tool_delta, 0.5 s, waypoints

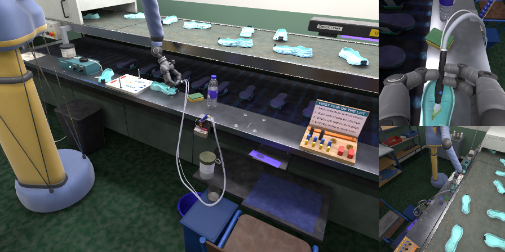R -77 731 1625, 53 78 -32, -55 3 -84, 6, tips 0 -16 158, 15 13 159, -15 12 159. Base. Camera 1562, 0 55 83, 100 -1 0

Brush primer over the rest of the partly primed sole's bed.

R492501492500501500494t500516490i500484490m500486494 B500500500
